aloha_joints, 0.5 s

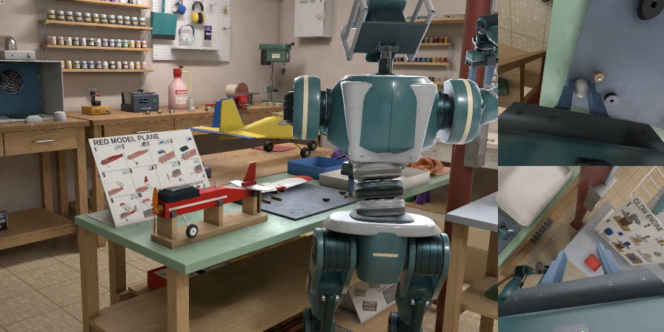R joints 121 62 -82 84 -91 109 5, 484 -413 460, 34 -8 -94, 25 -95 17, 56. L joints 83 -1 -114 53 -81 67 19, 535 -6 23, 0 0 -100, 57 82 0, 25. Torso joints 396. Base. Camera -1462 256 517, 98 7 -19, 8 -100 2
[1.452, -0.016, -1.990, 0.932, -1.413, 1.171, 0.339, 0.23, 2.103, 1.074, -1.436, 1.469, -1.588, 1.909, 0.086, 0.51, 0.396, 0.000, 0.000, 0.000]

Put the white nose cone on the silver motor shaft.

[1.534, 0.052, -1.962, 1.041, -1.357, 1.187, 0.445, 0.00, 2.106, 1.070, -1.435, 1.465, -1.588, 1.912, 0.085, 0.51, 0.395, 0.000, 0.000, 0.000]
